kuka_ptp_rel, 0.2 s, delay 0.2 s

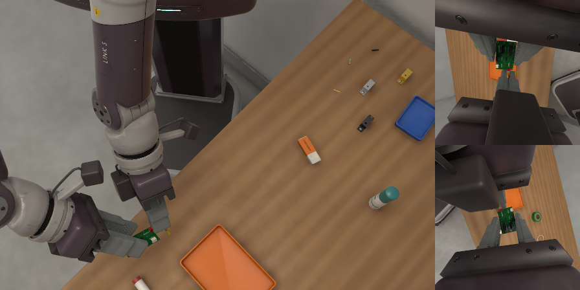R joints -14 38 38 57 55 49 13, 535 74 1045, 3 65 -76, 61 59 53, 34. L joints -21 20 39 99 -104 23 70, 499 107 1026, 54 19 -82, -62 -57 -54, 5. Torso joints 824. Camera 595 224 1695, -33 -6 -94, -14 99 -1

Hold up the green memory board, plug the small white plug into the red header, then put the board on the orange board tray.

R: GRIP(23.8)
L: PTP_REL {A1 0.64, A2 -1.27, A3 1.85, A4 -0.03, A5 -2.05, A6 -0.05, A7 1.57}
L: GRIP(0.1)
